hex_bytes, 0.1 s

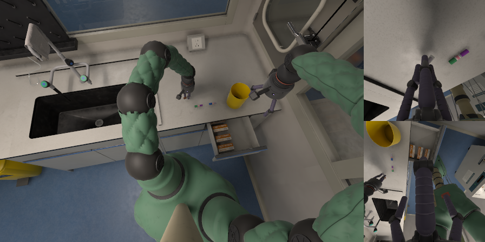R 331 612 341, 0 100 0, 83 0 -56, 102. L 36 970 592, 1 100 1, 99 -1 -13, 18. Camera 1838, 0 92 39, 100 0 0

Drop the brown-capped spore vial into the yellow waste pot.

80080080080080080000180B8FE754783821800DD1
